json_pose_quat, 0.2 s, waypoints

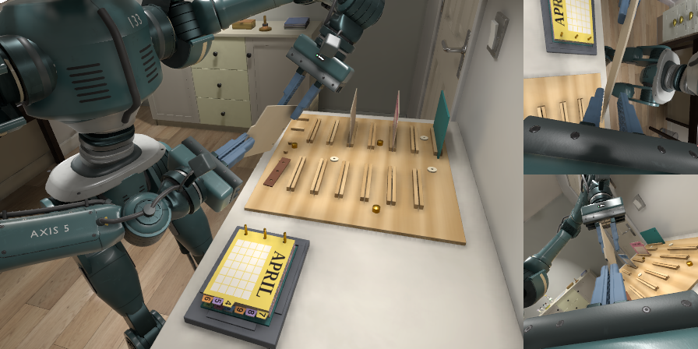R 403 35 231, 0 100 10, 89 5 -45, 2. L 401 169 242, -39 -44 -81, -89 -4 45, 23. Base. Camera 768 -346 521, -54 62 -56, 78 63 -6
{"right": {"position": [0.403, 0.035, 0.231], "rotation": [0.632, -0.572, -0.351, -0.387], "gripper": 0.002}, "left": {"position": [0.401, 0.169, 0.242], "rotation": [0.309, 0.722, -0.619, -0.006], "gripper": 0.023}, "base": [0.000, 0.000, 0.000]}

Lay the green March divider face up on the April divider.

{"right": {"position": [0.403, 0.034, 0.231], "gripper": 0.000}, "left": {"gripper": 0.032}}
